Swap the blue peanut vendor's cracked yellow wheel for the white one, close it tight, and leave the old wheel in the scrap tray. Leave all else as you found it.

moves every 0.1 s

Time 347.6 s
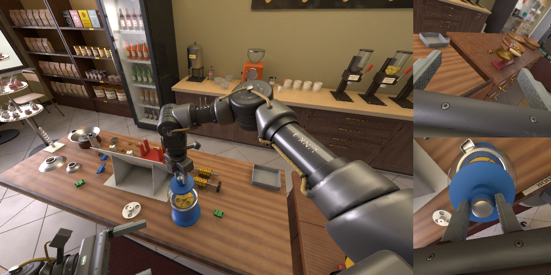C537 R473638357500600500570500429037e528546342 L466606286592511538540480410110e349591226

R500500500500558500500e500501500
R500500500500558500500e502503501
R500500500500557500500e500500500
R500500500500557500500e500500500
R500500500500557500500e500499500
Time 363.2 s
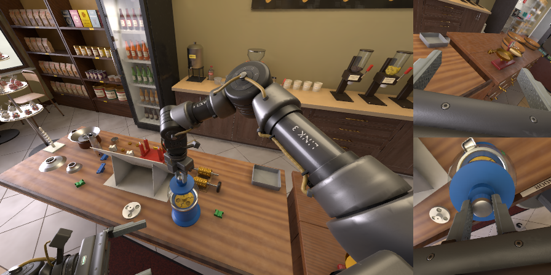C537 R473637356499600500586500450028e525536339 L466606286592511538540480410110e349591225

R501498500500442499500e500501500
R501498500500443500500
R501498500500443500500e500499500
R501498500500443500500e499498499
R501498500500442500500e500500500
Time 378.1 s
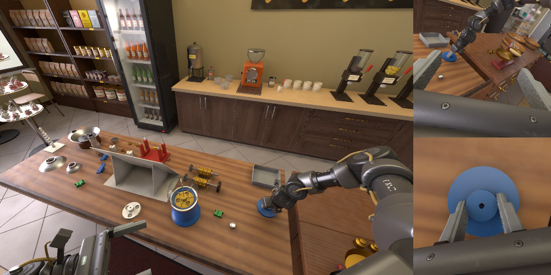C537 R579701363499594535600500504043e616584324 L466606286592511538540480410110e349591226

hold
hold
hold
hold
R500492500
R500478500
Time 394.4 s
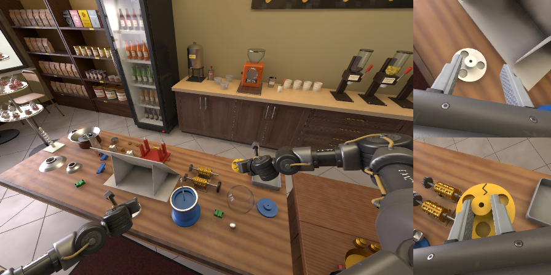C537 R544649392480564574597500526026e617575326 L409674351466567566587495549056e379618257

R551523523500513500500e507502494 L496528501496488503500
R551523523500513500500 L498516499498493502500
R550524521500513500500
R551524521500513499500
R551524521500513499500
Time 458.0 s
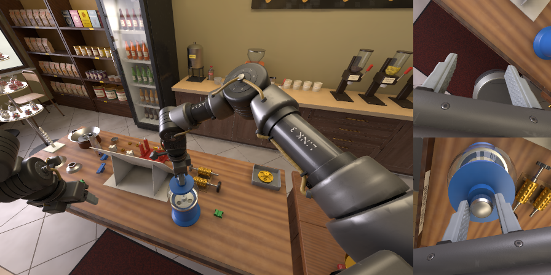C537 R473638357500600500462500593037e524537339 L400622321495595531599500515070e358540263

R500500500500442500500e501499500
R500500500500443500500
R500500500500447500475
R501499500500464500500
R501499500500488500500
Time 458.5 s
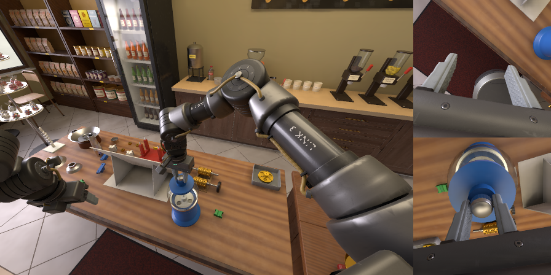C537 R473638357500600500405500533030e523534338 L400622321495595531599500515070e358540263

R500499500500519500500
R500499500500543500500
R500499500500555500500
R500499500500559500500
R500499500500558500500
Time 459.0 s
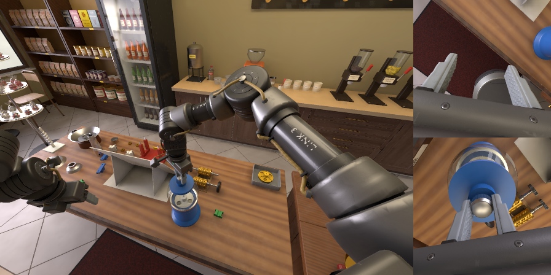C537 R473638357500600500442500581028e525539340 L400622321495595531599500515070e358540263

R500499500500558500500
R500499500500557500500
R499499500500558500500
R499500500500558500500
R499500500500558501500e503508502
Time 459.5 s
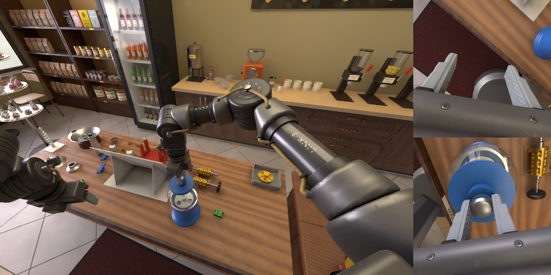C537 R473638357501600500538500593028e527546342 L400622321495595531599500515070e358540263

R500500501500558501500
R500500501500559500500e500500500
R500500501500558500500e500499500
R500500501500557500500e498497499
R500500501500558500500e501497500
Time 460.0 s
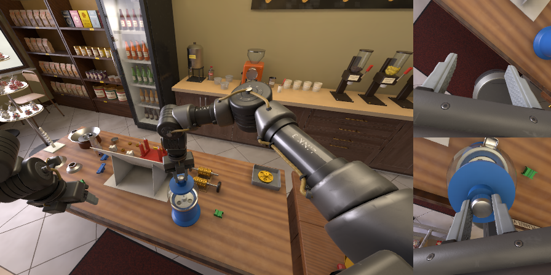C537 R473639357500600500598500517028e528547343 L400622321495595531599500515070e358540263

R500500501500558500500
R500500501500558500500e500500500
R500500501500558500500e500500500
R500500501500559500500e498497499
R500500501500559500500e500500500
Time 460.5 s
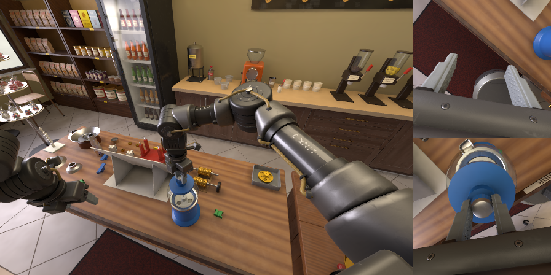C537 R473639357500600500567500426028e528547343 L400622321495595531599500515070e358540263

R500500501500558500500e501497500
R500500501500556500500
R500500501500547500500e500500500
R500500500500538500500
R500500500500532500500e500500500
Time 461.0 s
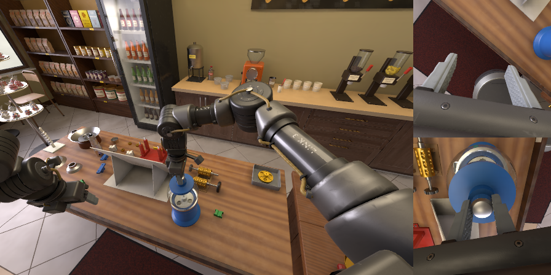C537 R473639357500600500487500401028e528548343 L400622321495595531599500515070e358540263

R500500500500529500500
R500500500500519500500e498498499
hold
hold
hold
hold
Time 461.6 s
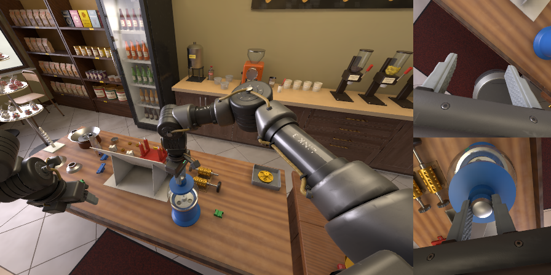C537 R473638357500600500462500407029e528547343 L400622321495595531599500515070e358540263

R500500500500502500517
hold
hold
hold
R501492500
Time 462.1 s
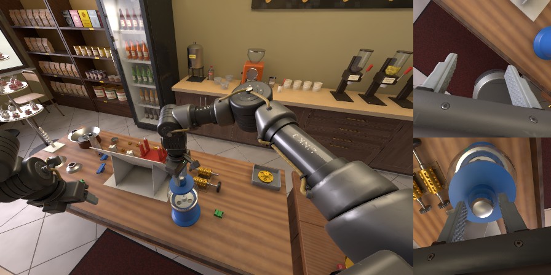C537 R473638357500600500461500408046e528547343 L400622321495595531599500515070e358540263

R501478500e499479497
R503467497502496500534e505468497
R507466492504490501500e513466498
R513473484505485502500
R520481478506482502500
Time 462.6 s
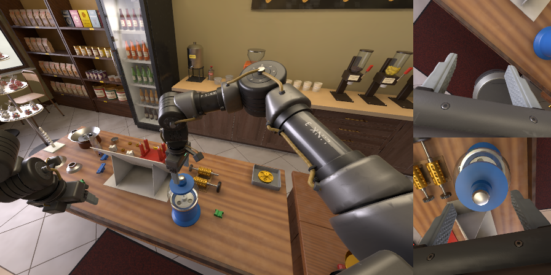C537 R475625354498600505472504404080e534535342 L400622321495595531599500515070e358540263

R523487474506481503500
R524489473506481503500
R523490472506481502500
R523489472507482502500
R523489472507482502500
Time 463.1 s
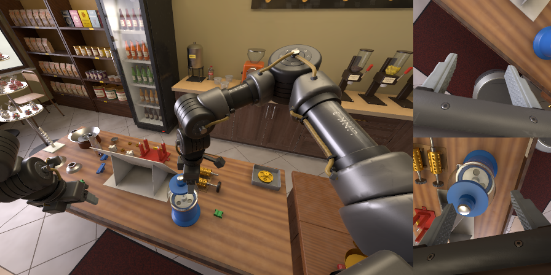C537 R485620341491599514501514401080e547527343 L400622321495595531599500515070e358540263

R522490473506482502500e519486497
R519492477505484502500
R515493482504488501500
R509496488502493500500
R504498495
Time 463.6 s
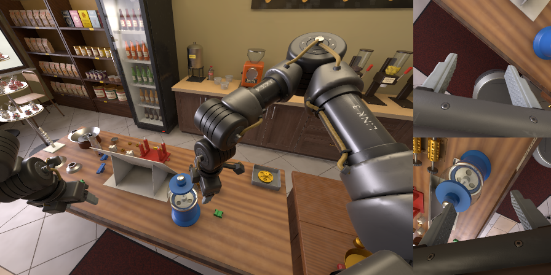C537 R495615330483596520526524407080e554522342 L400622321495595531599500515070e357540263

R501500499500499500500
hold
hold
hold
hold
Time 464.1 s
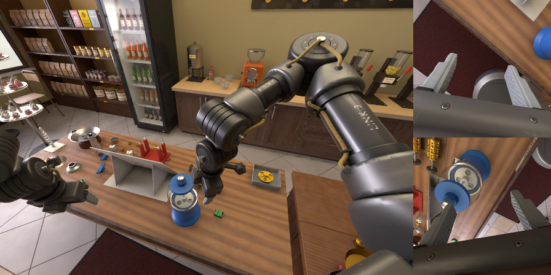C537 R496615329483596520527524407080e555522342 L400622321495595531599500515070e358540263

hold
hold
hold
hold
hold
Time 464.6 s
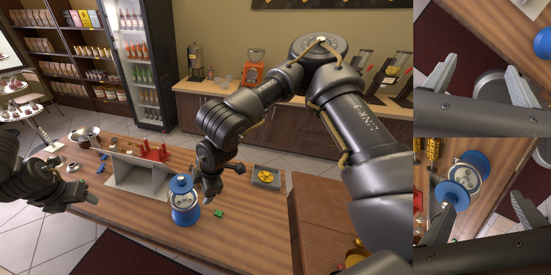C537 R496615330483597520527524407080e555522342 L400622321495595531599500515070e358540263

hold
hold
hold
hold
hold
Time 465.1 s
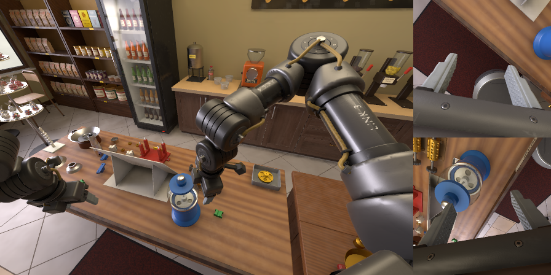C537 R496615330483596520527524407080e555522342 L400622321495595531599500515070e358540263

done
